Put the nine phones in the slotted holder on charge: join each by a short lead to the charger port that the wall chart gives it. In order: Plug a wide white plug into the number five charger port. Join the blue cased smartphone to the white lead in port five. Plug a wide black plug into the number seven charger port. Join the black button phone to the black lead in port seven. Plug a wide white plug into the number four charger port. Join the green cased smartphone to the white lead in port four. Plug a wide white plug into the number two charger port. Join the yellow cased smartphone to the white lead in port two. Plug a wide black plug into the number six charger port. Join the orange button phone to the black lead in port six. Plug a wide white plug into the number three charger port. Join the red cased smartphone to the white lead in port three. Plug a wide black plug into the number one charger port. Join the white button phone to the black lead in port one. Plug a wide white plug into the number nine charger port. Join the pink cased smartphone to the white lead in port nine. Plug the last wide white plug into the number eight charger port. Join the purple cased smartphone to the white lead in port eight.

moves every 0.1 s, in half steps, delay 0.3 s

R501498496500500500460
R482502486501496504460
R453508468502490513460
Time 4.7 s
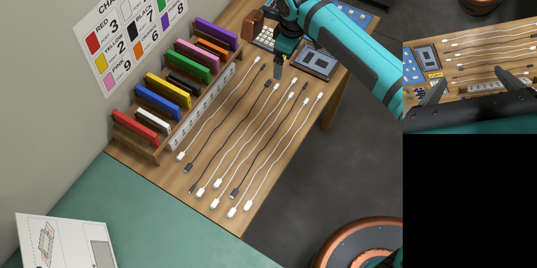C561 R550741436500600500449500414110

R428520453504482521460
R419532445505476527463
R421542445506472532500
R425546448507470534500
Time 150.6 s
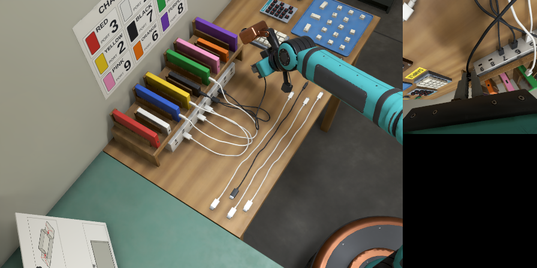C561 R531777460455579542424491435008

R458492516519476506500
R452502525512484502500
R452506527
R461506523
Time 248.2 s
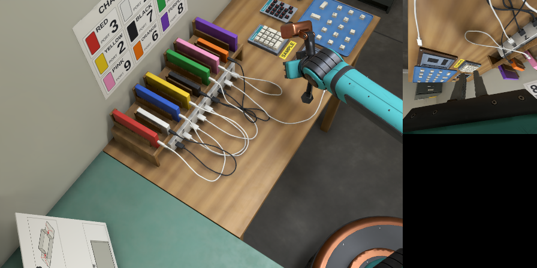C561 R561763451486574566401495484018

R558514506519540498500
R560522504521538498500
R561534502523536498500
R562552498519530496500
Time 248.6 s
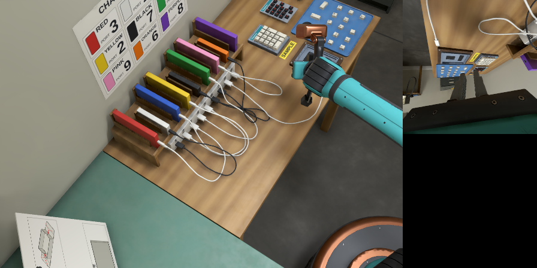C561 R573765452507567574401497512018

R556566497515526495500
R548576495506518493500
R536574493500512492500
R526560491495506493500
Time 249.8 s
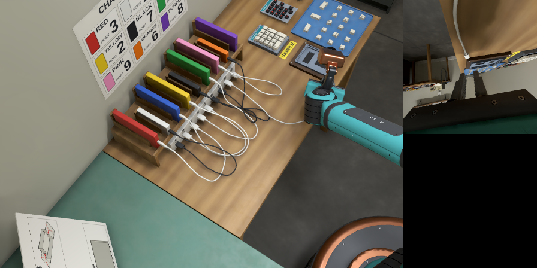C561 R590786451530557577407500537018

R503518505
R504538509498502500500
R505550513
R504546511
R505534507
R504524503
R502516500
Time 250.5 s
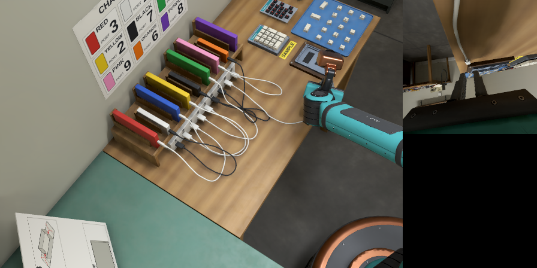C561 R590793453531557576407500538018

R500508500
hold
hold
R502498498500500500482
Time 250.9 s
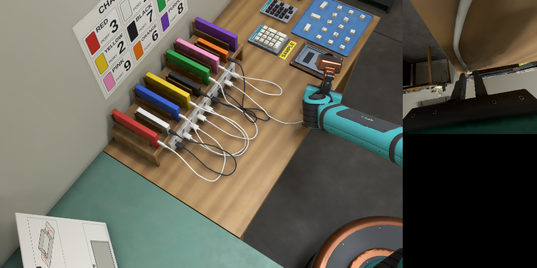C561 R591798454531557576407500538018

hold
hold
hold
hold
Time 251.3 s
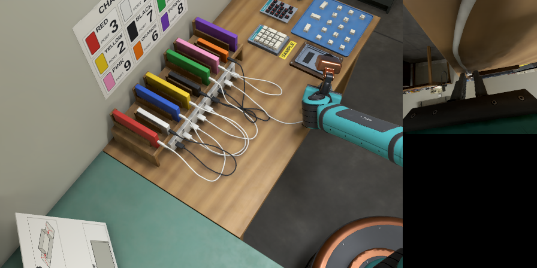C561 R591798454531557576407500538011

hold
R494464499506496509500
R485434501511492518500
R474424505512486529500
R468444508509482535500
R461464512509478538500
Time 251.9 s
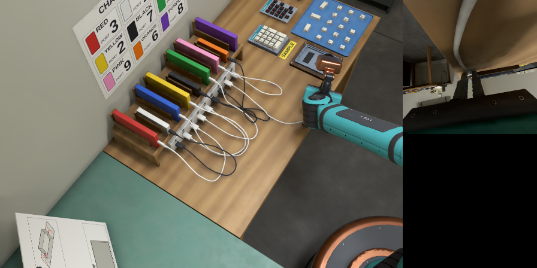C561 R590793454527556578407495536011

R459474512506478540500
R457478512504476540500
R457482512500476539500
R457484512500474539500
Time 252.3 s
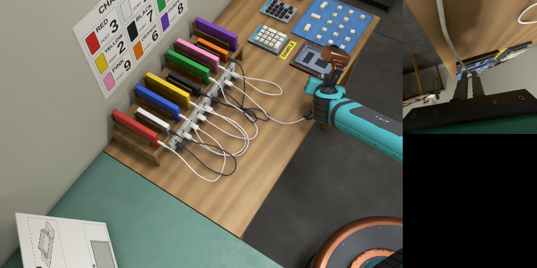C561 R583785457504556583407472524011

R457484512499476536500
R466486507498480528500
R474488507500486522500
R483490505501490516500
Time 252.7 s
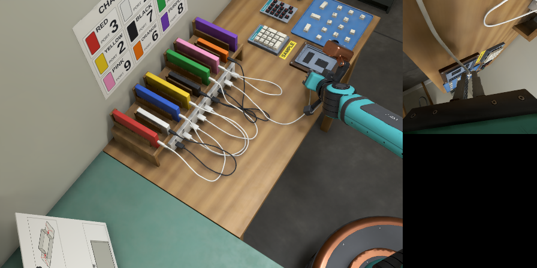C561 R576783459481554582413452512011

R485492503499490514500
R485492501497490514500
R481490504497488516500
R472486509495482524500
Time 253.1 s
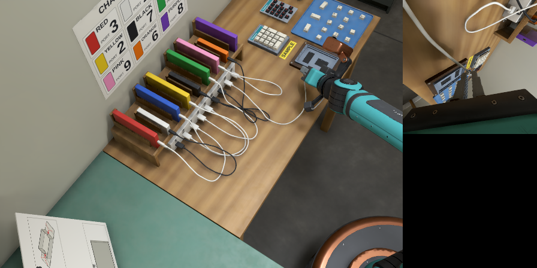C561 R571781461467551579420441505011

R463484511492478531500
R457482512491474535500
R455480511491474535500
R457482512491472535500
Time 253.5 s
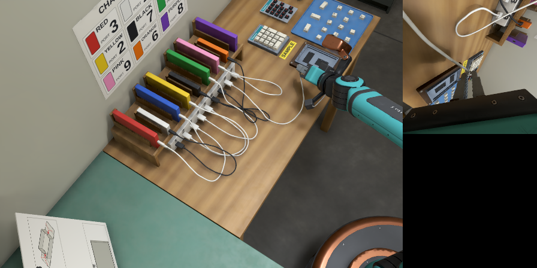C561 R567780462454548575427431499011

R457482512491472535500
R459482512489470534500
R457482512487470532500
R459482512488470530500
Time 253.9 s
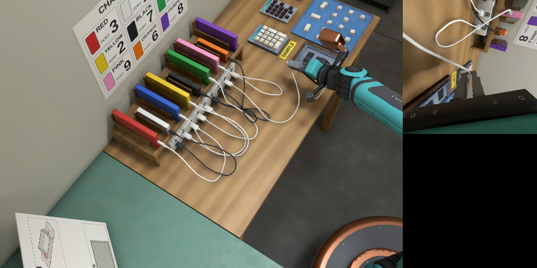C561 R557777465430539561447416493011

R459484510488470530500
R459484510488468530500
R461484511488468530500
R461482511486468528500
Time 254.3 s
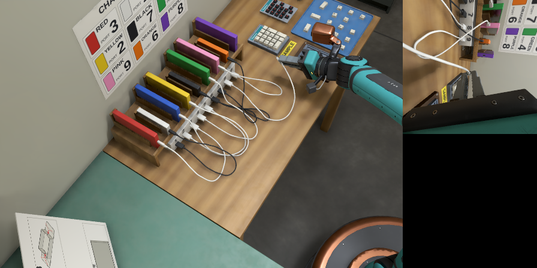C561 R550775467416529545464407492011

R459484510486466528500
R457486512487464526500
R454488517489466524500
R448492524492468521500
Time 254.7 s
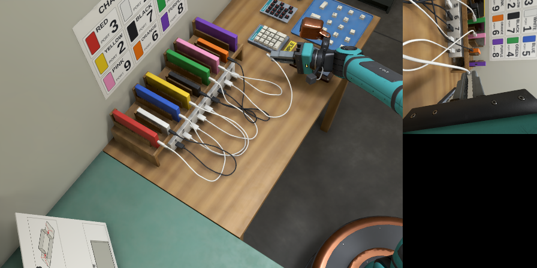C561 R543772469405516525482402495011

R443498527494476517500
R445506530496486509500
R451506529499494504500
R461504523
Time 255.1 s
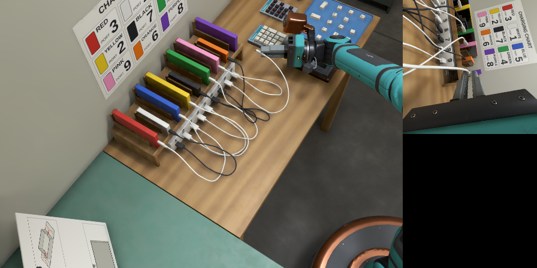C561 R532771474400502502498400500011

R473504515
hold
R498498502
hold
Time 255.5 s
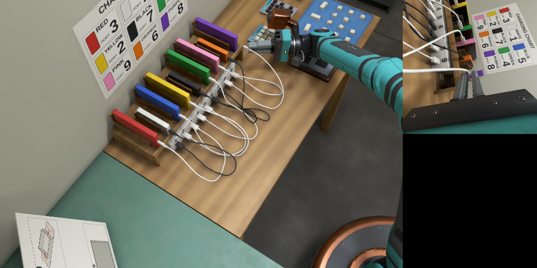C561 R525773479400500499500400500011

R500496498
hold
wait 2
R496498499500498500500
R491498502500496500500
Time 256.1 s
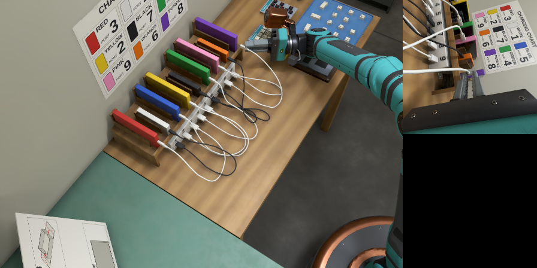C561 R524773480400500499500400500011

R489498504
R491496504
R491494502
R491496504
R491496504
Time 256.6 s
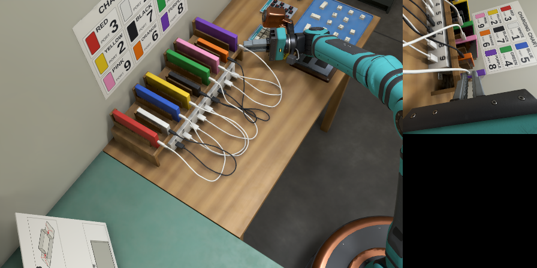C561 R522773481400500497500400500011

R489498506
R489498504
R489498504
R491498502
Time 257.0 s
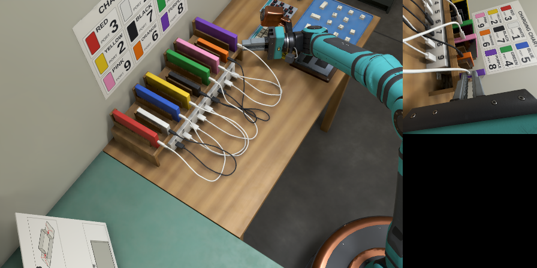C561 R522773481400500497500400500011

hold
hold
R496498499
R501498496
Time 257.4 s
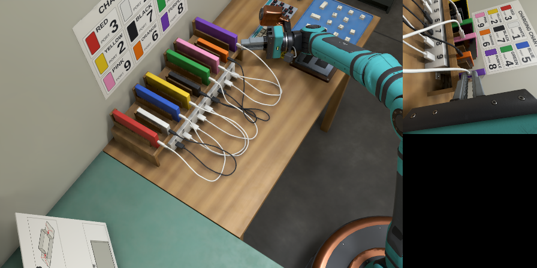C561 R521773482400500496500400500011

hold
hold
R501498496500500500514
R501498496500500500508
hold
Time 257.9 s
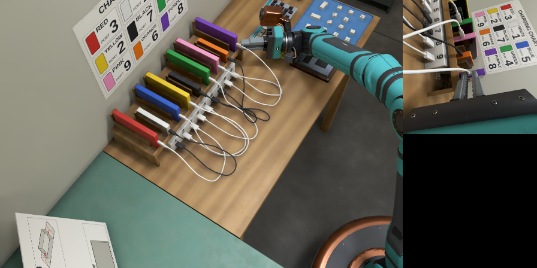C561 R521773482400500498500400500011

hold
hold
hold
hold
R525494497
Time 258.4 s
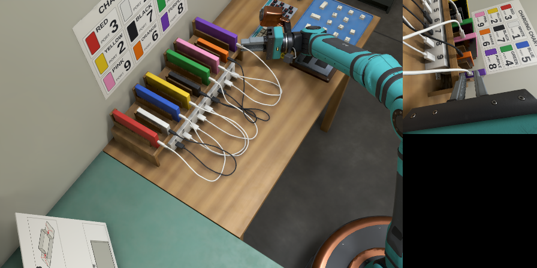C561 R521773482400500498500400500019

R552488496
R567464493
R564438486
R556412477
R553402470500500500531
R557402462
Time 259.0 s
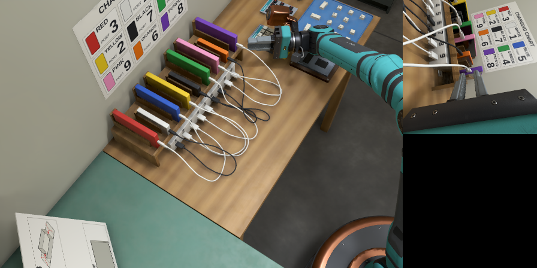C561 R531768481400500498500400500019

R562408455
R571416451
R574422448
R574428448
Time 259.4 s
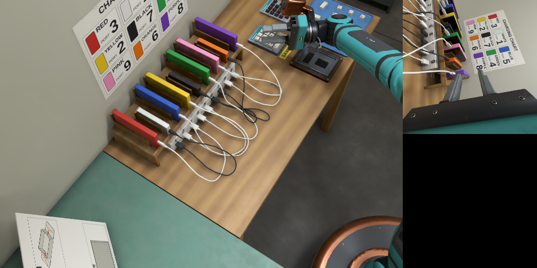C561 R540753476400500498500400500050

R567434450
R555446460
R539462471
R522478484
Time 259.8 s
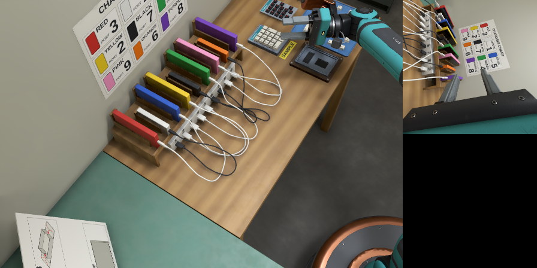C561 R553739466400500498500400500050

hold
hold
hold
hold
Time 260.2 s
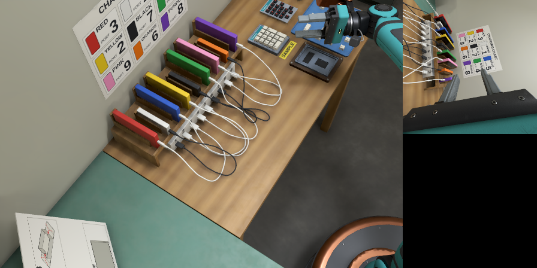C561 R560733462400500498500400500050

hold
hold
hold
hold
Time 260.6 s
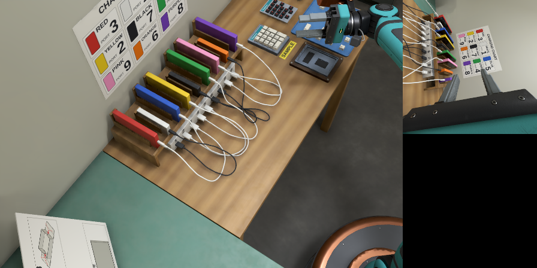C561 R560733462400500498500400500050

hold
hold
hold
hold
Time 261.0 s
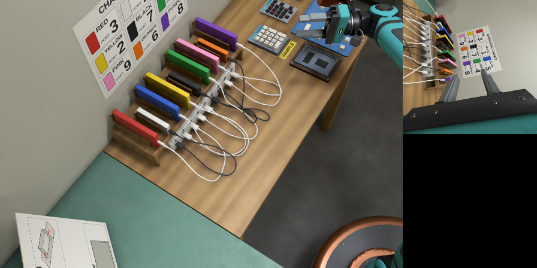C561 R560733462400500498500400500050

done
